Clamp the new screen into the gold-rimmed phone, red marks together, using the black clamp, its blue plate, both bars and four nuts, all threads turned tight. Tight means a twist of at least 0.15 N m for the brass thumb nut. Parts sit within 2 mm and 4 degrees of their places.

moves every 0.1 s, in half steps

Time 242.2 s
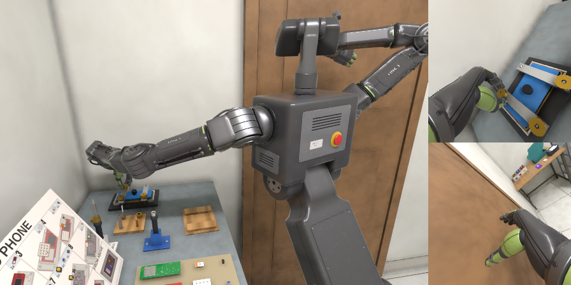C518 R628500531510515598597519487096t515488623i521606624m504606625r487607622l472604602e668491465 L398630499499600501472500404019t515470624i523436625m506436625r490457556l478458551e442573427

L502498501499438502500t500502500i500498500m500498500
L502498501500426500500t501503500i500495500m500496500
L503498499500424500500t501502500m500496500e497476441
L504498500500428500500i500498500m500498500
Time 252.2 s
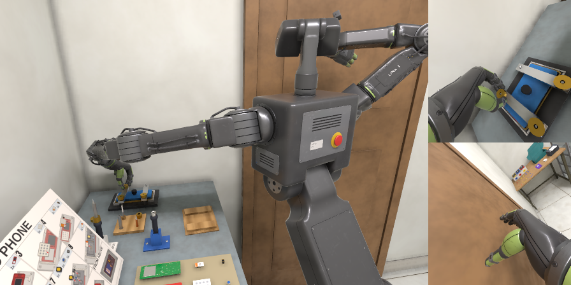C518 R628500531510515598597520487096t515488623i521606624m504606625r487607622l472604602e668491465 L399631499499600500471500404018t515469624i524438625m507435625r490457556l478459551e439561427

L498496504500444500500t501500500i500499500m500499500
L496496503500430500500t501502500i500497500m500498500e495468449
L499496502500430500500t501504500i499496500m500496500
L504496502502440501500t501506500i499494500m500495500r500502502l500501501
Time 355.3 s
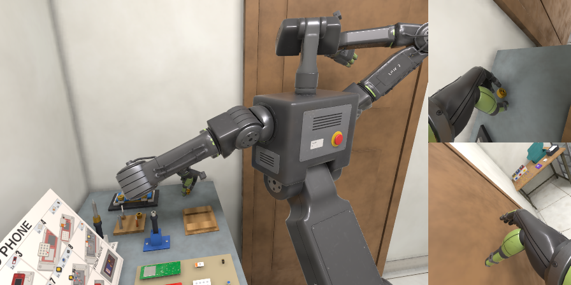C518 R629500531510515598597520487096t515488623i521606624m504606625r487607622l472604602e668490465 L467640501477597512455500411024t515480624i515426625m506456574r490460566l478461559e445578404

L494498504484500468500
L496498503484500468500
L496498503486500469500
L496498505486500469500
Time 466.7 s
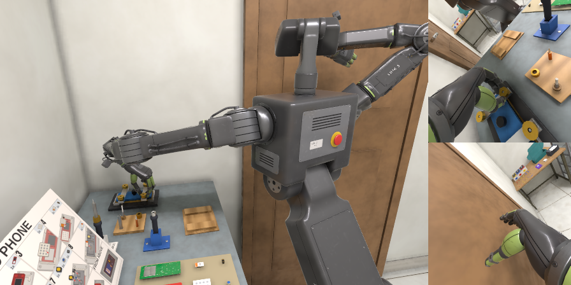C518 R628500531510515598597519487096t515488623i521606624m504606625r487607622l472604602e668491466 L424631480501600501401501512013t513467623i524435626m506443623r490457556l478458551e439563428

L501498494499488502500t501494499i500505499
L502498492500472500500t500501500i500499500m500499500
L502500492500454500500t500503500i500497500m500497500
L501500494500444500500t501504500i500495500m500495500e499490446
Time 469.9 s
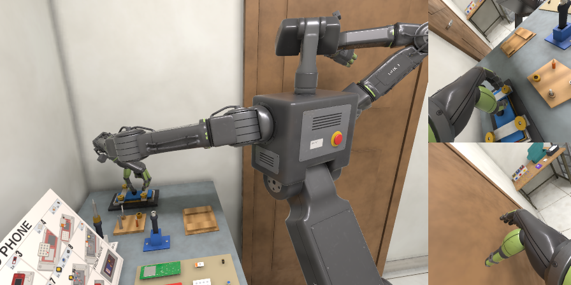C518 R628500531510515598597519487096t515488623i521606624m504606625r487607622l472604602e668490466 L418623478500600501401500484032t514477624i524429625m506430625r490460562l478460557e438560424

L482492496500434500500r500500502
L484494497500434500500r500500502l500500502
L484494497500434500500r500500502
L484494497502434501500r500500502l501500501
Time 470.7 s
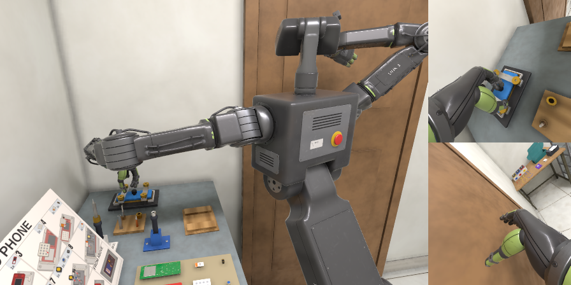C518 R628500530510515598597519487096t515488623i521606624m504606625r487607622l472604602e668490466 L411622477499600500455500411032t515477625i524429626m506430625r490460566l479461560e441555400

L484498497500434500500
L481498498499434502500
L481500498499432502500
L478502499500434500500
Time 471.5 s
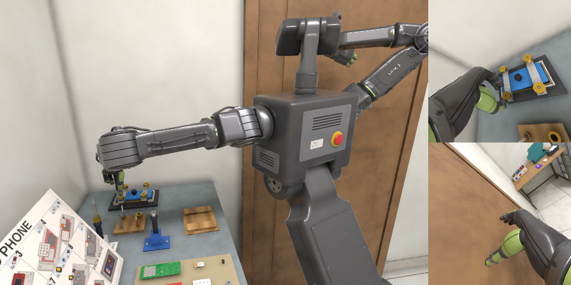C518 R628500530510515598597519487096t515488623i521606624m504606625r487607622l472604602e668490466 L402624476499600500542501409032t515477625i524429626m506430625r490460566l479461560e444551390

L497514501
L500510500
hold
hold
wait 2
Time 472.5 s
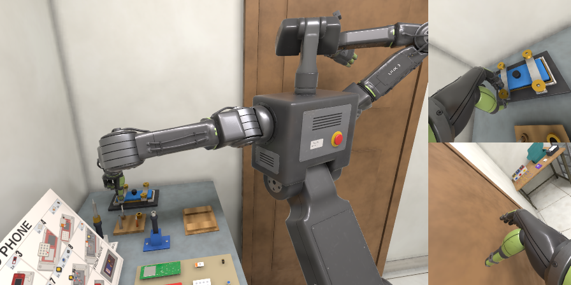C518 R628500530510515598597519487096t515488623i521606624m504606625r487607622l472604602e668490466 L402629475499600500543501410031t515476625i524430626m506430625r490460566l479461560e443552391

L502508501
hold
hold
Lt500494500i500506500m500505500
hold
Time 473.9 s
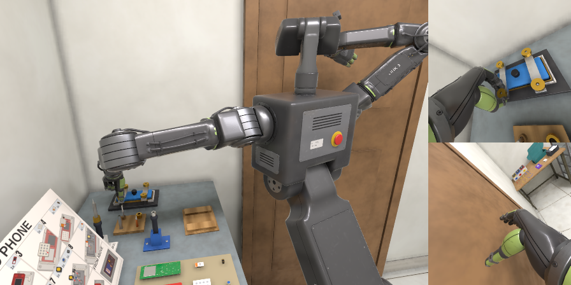C518 R628500530510515598597519487096t515488623i521606624m504606625r487607622l472604602e668490466 L402631475499600500543501409018t515470624i524436626m506436625r491460561l479461555e443552391

L500498500498514499500t501481494r500500497l500500498
L502498501500530500500i498511497m500509497l500500498
L501498503500544500500t502479493i498511496m500509496r499499498l500499498
L501498503500554500500i498512496
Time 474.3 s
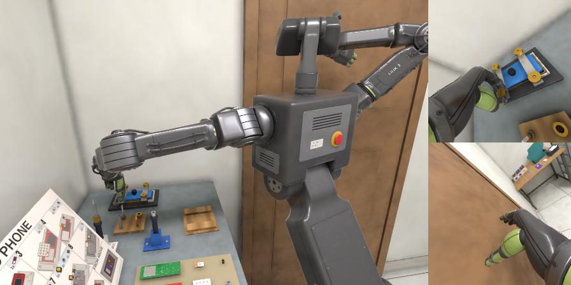C518 R628500530510515598597519487096t515488623i521606624m504606625r487607622l472604602e668490466 L402631475499600500519500402017t517469624i524437625m506437625r490460558l479460552e443553393

L501498503500552500500t500479493r500499498l500499499
L503496504502544501500r500499499l500499499
L504496502502530501500t497477492i497513496m500508497
Lt497477491r500498499l500499499
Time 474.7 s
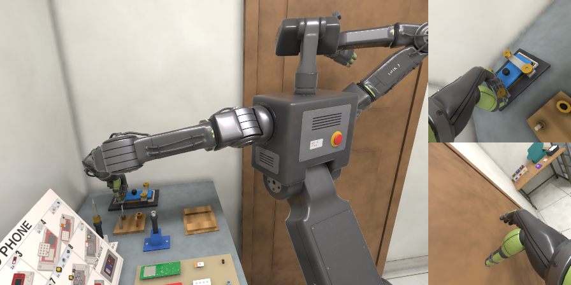C518 R628500531510515598597519487096t515488623i521606624m504606625r487607622l472604602e668490466 L402631475499600501493501400016t519469624i524436625m505438624r490459557l478459551e442556397

hold
Lt496477491i498514495
L503498504
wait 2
L501498503500516500500t495477491
L501496503500538500500
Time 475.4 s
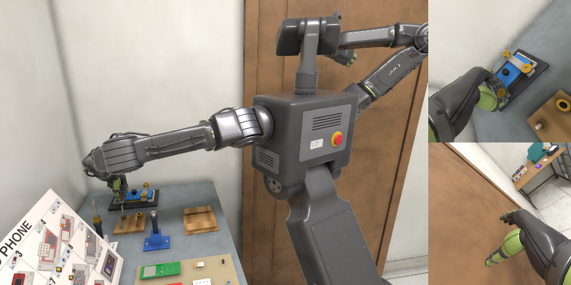C518 R628500530510515598597520487096t515488623i521606624m504606625r487607622l472604602e668490466 L402631475499600501488501401016t518469624i523436625m505438624r490457556l478458551e441557398

L503496504500538500500
L503496504500520500500
Lt494477491
hold
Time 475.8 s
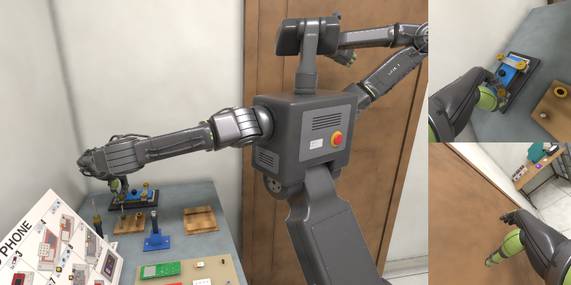C518 R628500531510515598597519487096t515488623i521606624m504606625r487607622l472604602e668490466 L402631475499600501471501404017t518469624i523436625m505438624r490457556l478458551e441559402

hold
L503498504500486500500t495484494i499509497m501506498
L503498504500470500500t499495499i500503500m500502500
L502498501499454502500t501501500i500498500m500499500
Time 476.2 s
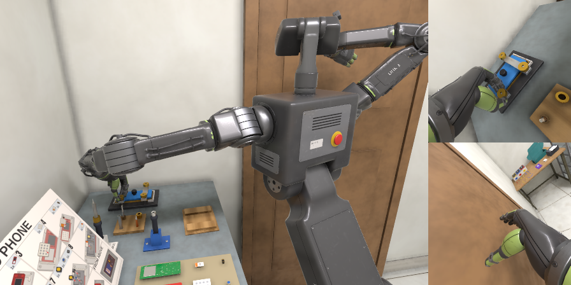C518 R628500530510515598597519487096t515488623i521606624m504606625r487607622l472604602e668490466 L402631475499600501482501402018t517470624i523437625m506438625r490457556l478458551e441558400

L502498501499444502500t501502500i500496500m499496500
L503498499500448500500t501502500i500495500m500496500
L502498501500462500500t499495499i500502500m501501500r500503510l501503509
L500498500500476500500t499486497i499508499m501506499r500502508l501503507
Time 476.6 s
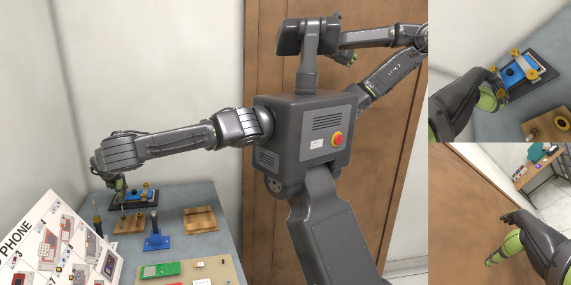C518 R629500530510515598597520487096t515488623i521606624m504606625r487607622l472604602e668490466 L402631475499600500515500401024t517473624i524433625m505434625r490458556l478458551e443554394

L500498500500488500500t500477493i499512497m500511497r499500503l500501503
Lt501474491i499512496m500512495r500500497l500500498
L501498503500502500500t501476491m500512495r500500497
L499498502500514500500t501476491i498512496m500512495r500500497l501499498
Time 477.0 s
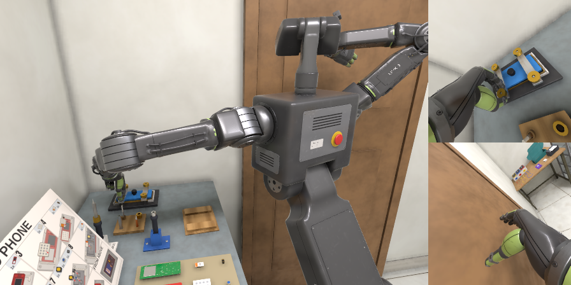C518 R628500530510515598597519487096t515488623i521606624m504606625r487607622l472604602e668490466 L402631475499600500522500402017t517469624i524437625m506436625r490460561l479461556e443554393

L499498502500530500500r500500497l501499498
L499498502500548500500r500499497l501499498
L501498503500560500500l500499498
L501498503500556500500
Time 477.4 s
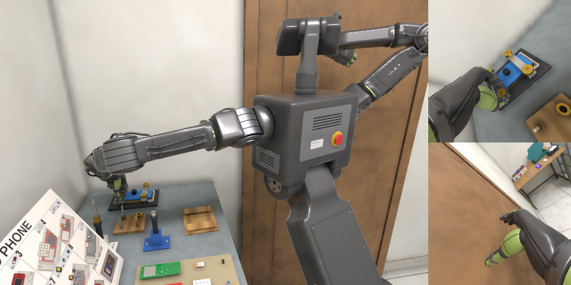C518 R628500530510515598597519487096t515488623i521606624m504606625r487607622l472604602e668490466 L402631475499600500490500400016t521468624i524437625m506437625r490459558l479459553e441557398

L501496503500542500500t496477491r499499498l500499498e490512535
L501496503500522500500
L504496502500508500500t492477491r500499499l500499499
hold
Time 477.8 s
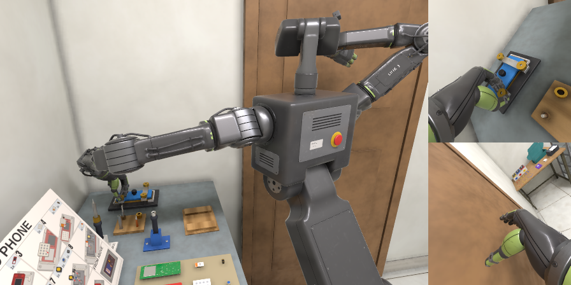C518 R628500531510515598597519487096t515488623i521606624m504606625r487607622l472604602e668491466 L402631475499600500472500404016t523468624i524437625m506438624r490458556l479458551e440559402

hold
Lt491476491
hold
L502498501500514500500
L502498501500536500500
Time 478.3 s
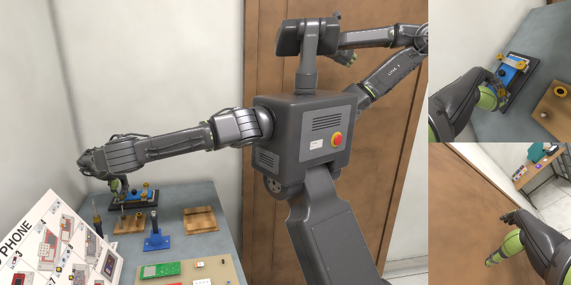C518 R628500530510515598597519487096t515488623i521606624m504606625r487607622l472604602e668491466 L401631475499600501468500405016t519469624i524437625m506438625r490457556l478458551e440559403

L504496502500538500500
L504496502500522500500
hold
Lt493476490m500509496
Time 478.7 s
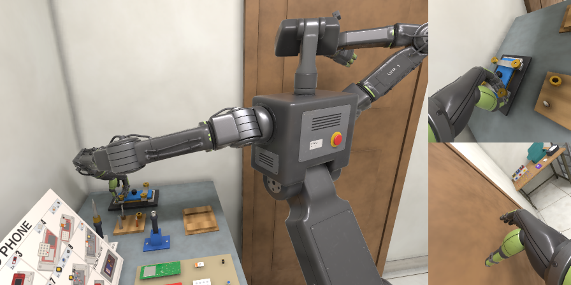C518 R628500531510515598597519487096t515488623i521606624m504606625r487607622l472604602e668491466 L401631475500600501452500412016t519469624i524436625m506438624r490457556l478458551e440561408

hold
hold
L504498502500488500500t496482493i499509497m500507497
L504498502500472500500t498494498i500503499m500502499
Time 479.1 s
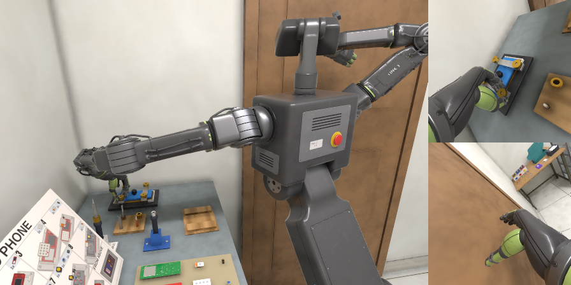C518 R628500531510515598597519487096t515488623i521606624m504606625r487607622l472604602e668491466 L401631475500600501458500409017t518470624i524437625m506438624r490457556l478458551e440561407

L504496502500454500500t500501500i500499500m500499500
L502498501500442500500t501502500i500496500m500497500
L502498501500448500500t501503500i500495500m500496500
L503498499500462500500t498499500i500504500m501499501r500502510l501503509
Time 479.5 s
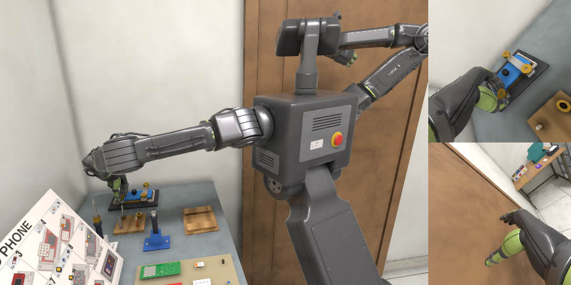C518 R629500530510515598597520487096t515488623i521606624m504606625r487607622l472604602e668491466 L402631476500600500494500400025t518473624i524433625m506434625r490458556l478458551e441557398

L502498501499478502500t497499500i500504500m501499501
L500498500499488502500t497500500i500504500m501499500
Lt499496499i499501500m500502499
L500498500500502500500t501489497i499504499m500505498r500500498l500500498
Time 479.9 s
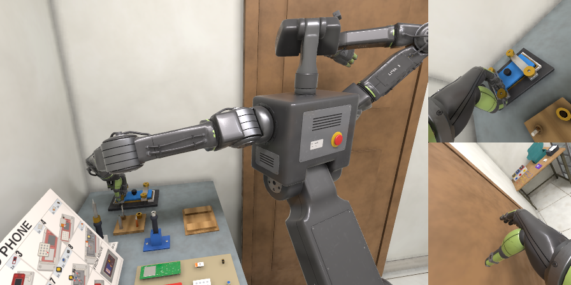C518 R628500530510515598597519487096t515488623i521606624m504606625r487607622l472604602e668491466 L402631475499600500502500400021t515472624i524436625m507435625r490459566l479461560e442555396

L500498500500514500500t501487497i499505498m499506498r500500497
L499498502500530500500i499506498l501500497
L501498503500548500500t500486496i499508498m500507498r500500497l501499497
L501498503500560500500t500484495i498509497m500508497
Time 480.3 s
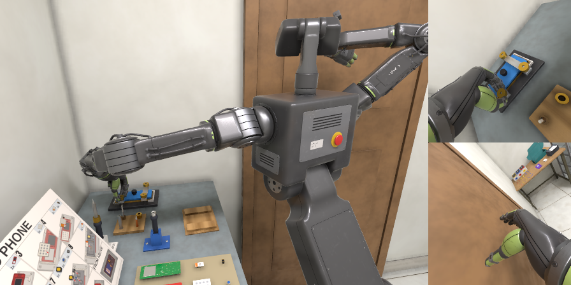C518 R628500530510515598597519487096t515488623i521606624m504606625r487607622l472604602e668491466 L402631475499600500481500402018t517470624i524436625m506436625r490460562l479461556e441558400

L501498503500554500500t499485495r500500497l500500498
L503496504500542500500t498484495i498510497r500500497l500500498e493510543
L504496502500522500500t497481494i499511497l500500498
L504496502500508500500t496479492i499513496m500507497r500499497l500499498
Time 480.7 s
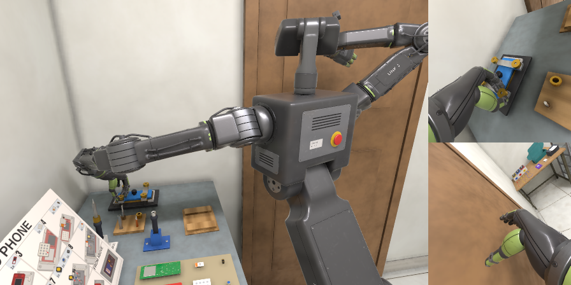C518 R628500531510515598597519487096t515488623i521606624m504606625r487607622l472604602e668491466 L401631475499600501452500412017t519469624i524436625m506438624r491460559l479460553e440561408

Lt495477492l500499498
Lr499499498
Lr499499499l500499499
hold
L504496502500504500500t494478492r500498499
L504496502500524500500
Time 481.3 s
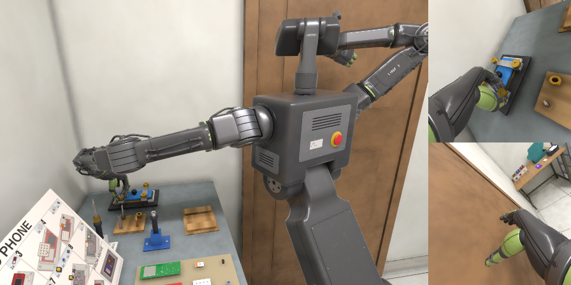C518 R628500531510515598597519487096t515488623i521606624m504606625r487607622l472604602e668491466 L401631475499600501451500413016t519469624i524436625m505438624r490458556l478459551e440561408

L504498502500542500500
L501498503500532500500t493478492m501508497
hold
hold
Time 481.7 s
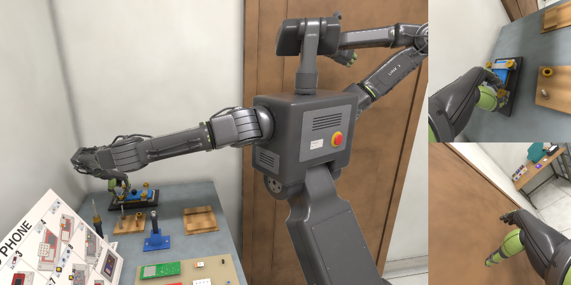C518 R629500531510515598597520487096t515488623i521606624m504606625r487607622l472604602e668491466 L402631475500600501435500424016t519469624i524438625m506437625r490457556l478458551e439563415

Lt492478491i498510496
hold
hold
L500496504500486500500t495484495i498507498m500508497
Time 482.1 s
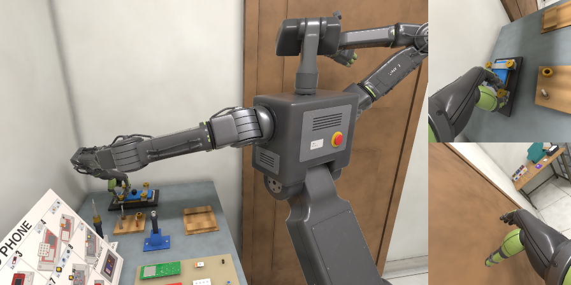C518 R628499530510515598597520487096t515488623i521606624m504606625r487607622l472604602e668490466 L402631475500600501435500424016t519469624i524438625m506437625r490457556l478458551e439563416

L500496504500470500500t497495498i499503499m500503499
L501498503501452503500t500501500i500499500m500499500
L499498502501440503500t500503500i501497500m500497500
L499496502500446500500i500496500m500496500
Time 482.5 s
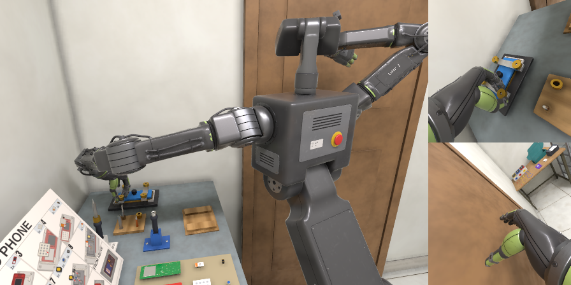C518 R628500530510515598597519487096t515488623i521606624m504606625r487607622l472604602e668490466 L402631475499600500457500410020t518471624i524437625m506435625r490457556l478458551e440560405

L502498501500460500500t497495499i499501500m500502500r500503510l501502508
L502498501500474500500t498484496i498507499m500508498r500503508l501502507
L502498501500488500500t500475492i498512497m500512496r500501503l500501502
L501498503500496500500t501480494i499509498m500508497r500500497
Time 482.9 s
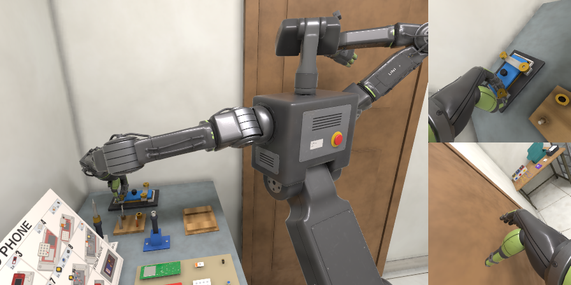C518 R628500530510515598597519487096t515488623i521606624m504606625r487607622l472604602e668491466 L402631475499600500482500402018t516470624i524437625m506436625r490460563l479461557e441558399

L501498503500502500500m499509497l501500498
L501498503502518501500t502479493i498509497m499509496r500500497l501499498
L501498503500540500500t502480494i498509497m500509497l501499498
L499498502500566500500t502479493i498510497r500499497l500500498e488520567
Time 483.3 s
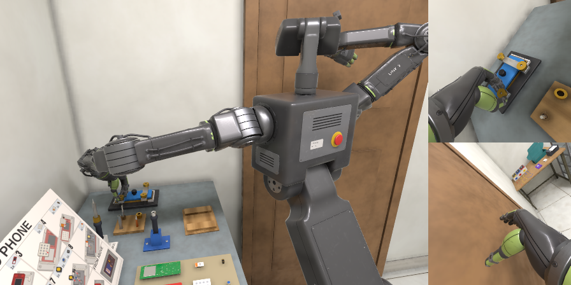C518 R628500530510515598597520487096t515488623i521606624m504606625r487607622l472604602e668491466 L402631475499600501469500405017t517469624i523436625m506437625r490459559l479460554e440560403

L501498503500580500500t501477491i499512496m500510496l500500498
L503498504500572500500t498474490i498514495m500511495
L504498502500554500500t495473489i498516494r499499499l500499499
L504496500500530500500t492474489l500499499
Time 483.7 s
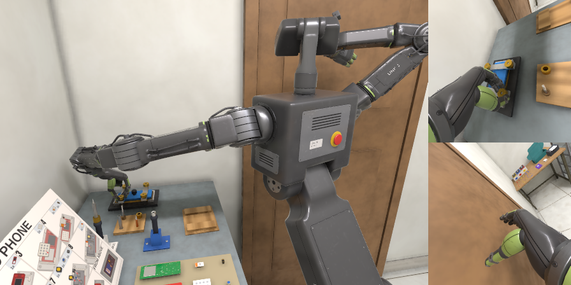C518 R628500531510515598597519487096t515488623i521606624m504606625r487607622l472604602e668491466 L401631475500600501427501432015t524467624i523437625m506438624r490458557l479459552e439564420

Li498514495r500499499
L501496503499502502500t491475489r500499499l500499499
hold
Lt489475489i498512495
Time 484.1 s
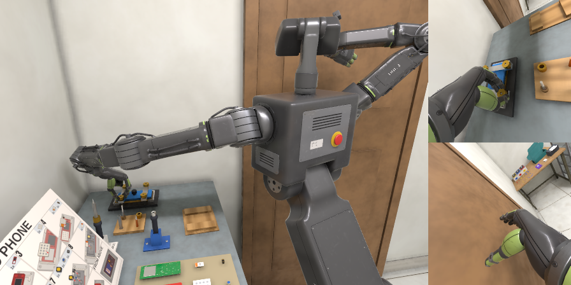C518 R628499530510515598597519487096t515488623i521606624m504606625r487607622l472604602e668490466 L402631475500600501424500435014t524467623i523438625m506438624r490457556l478458551e439564422

L501496503500500500500
hold
Lt488475489i499512496
Lt496482493i499509497m500508496
Lt497493498i500503499m500503499
L500492504t500501500i499499500m500499500
L501478503t499503500i499497500m500497500
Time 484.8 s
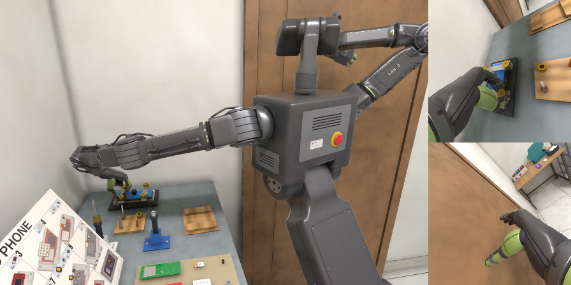C518 R628500531510515598597519487096t515488623i521606624m504606625r487607622l472604602e668491466 L402631475500600501424501436017t524469624i523436624m506437625r490457556l478458551e439564422

L500466504500496500500t499504500i500496500m500495500
L499464513500478500500
L498472523499458502500t496505500i501497500m500496500r500502503l500501501
L498480528499442502500t494504501i500498501m500497501r500502506l501502505
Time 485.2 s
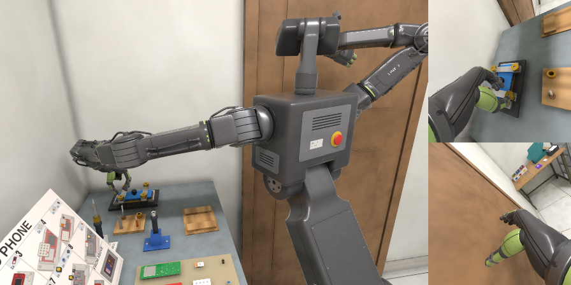C518 R628500531510515598597519487096t515488623i521606624m504606625r487607622l472604602e668490466 L401624478499600501435500424026t522473624i523432624m506432625r490458556l478458551e439561417

L498486528500434500500t494503501i500498501r500502506l500502504
L499488526500432500500t496502500r500500503l501501506
L499490526500432500500r500500502
L499494526502432501500i500499500r500500502l501501503
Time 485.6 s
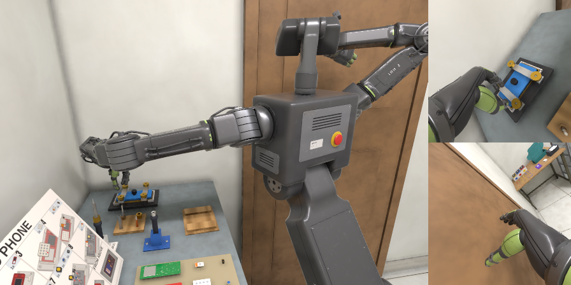C518 R628500530510515598597519487096t515488623i521606624m504606625r487607622l472604602e668490466 L400622484499600500479499402031t516477624i523431625m506430625r490459562l479460558e440558406

L499496526500432500500t499500500r500500502l500500502
L500496524500434500500r500500502l500500501
L498496523500434500500r500500502
L499498526500436500500e498488504
